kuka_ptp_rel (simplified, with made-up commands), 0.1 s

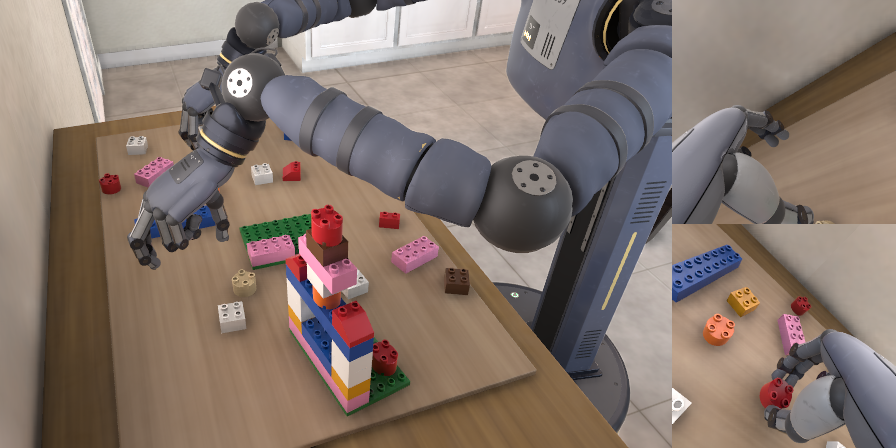R joints 68 29 -71 83 49 -64 37, 657 -93 46, 0 0 -100, 95 31 0, 24, tips 15 26 124, 24 66 125, 6 65 125, -10 40 65, -21 39 59. L joints 71 37 -65 82 42 -83 60, 679 248 102, -1 0 -100, -94 -35 1, 76, tips 15 -1 124, 24 -92 126, 6 -92 125, -10 -40 66, -21 -39 60. Torso joints 623. Base. Camera 587 833 576, -13 -78 -62, -99 16 1

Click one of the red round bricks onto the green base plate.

R: PTP_REL {A1 1.44, A2 0.09, A3 -1.01, A4 0.69, A5 2.61, A6 0.68, A7 -2.39}
R: GRIP(8.4)
R: SET_index({index_x -0.6, index_y -1.2, index_z -0.1})
R: SET_ring({ring_x 0.0, ring_y -0.1, ring_z -1.1})
